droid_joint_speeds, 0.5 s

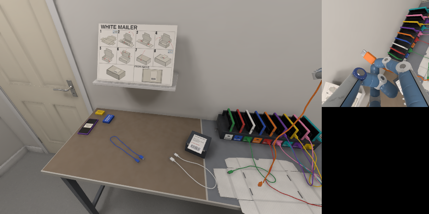R joints 129 43 144 97 129 -57 24, 438 -192 581, 89 -20 -42, -41 10 -91, 11, tips 0 27 99, 7 3 143, -6 2 144. Torso joints 532. Base. Camera 26 166 721, 79 13 -60, 17 -99 0

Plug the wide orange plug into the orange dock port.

[0.00, 0.00, 0.00, 0.00, 0.00, 0.00, 0.00, 1.00, 0.000, 0.000, 0.000, 0.000, 0.000, 0.000, 0.000, 0.000, 0.000, 0.000, 0.000, 0.000, 0.000]
